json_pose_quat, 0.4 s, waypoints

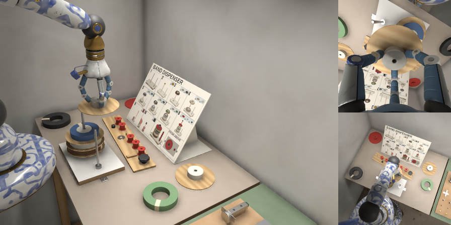R 402 15 247, -1 1 -100, 11 99 1, 52, tips 0 -34 146, 30 17 146, -28 16 146. Base. Camera 100 -883 676, 50 74 -46, 84 -54 4
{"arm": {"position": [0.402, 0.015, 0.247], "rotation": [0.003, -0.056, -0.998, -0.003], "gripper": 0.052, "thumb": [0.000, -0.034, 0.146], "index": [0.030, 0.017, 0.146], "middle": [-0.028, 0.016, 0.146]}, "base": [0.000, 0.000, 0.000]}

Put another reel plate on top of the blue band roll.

{"arm": {"position": [0.354, 0.068, 0.240], "rotation": [0.003, -0.045, -0.999, 0.000], "gripper": 0.037, "thumb": [0.000, -0.025, 0.144], "index": [0.016, 0.009, 0.142], "middle": [-0.014, 0.009, 0.141]}}
